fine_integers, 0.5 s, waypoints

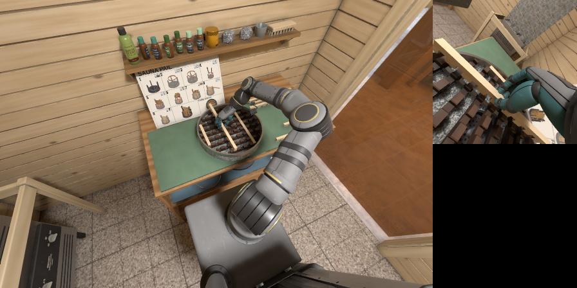R 466 -89 112, 1 8 -100, -1 100 8, 8, tips 12 29 104, 20 49 105, 5 50 105. Base. Head -22 56. Camera 5 131 721, 51 -21 -83, -37 -93 0
46591,-8900,11225,-202,31239,1187,780,1227,2929,10434,1967,4941,10528,483,4998,10518,0,0,0,-3832,9829

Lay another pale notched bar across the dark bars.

46660,-10160,10640,-217,31255,1130,0,1477,4617,9807,1888,4082,10249,446,4282,10199,1,11,-1,-3830,9829
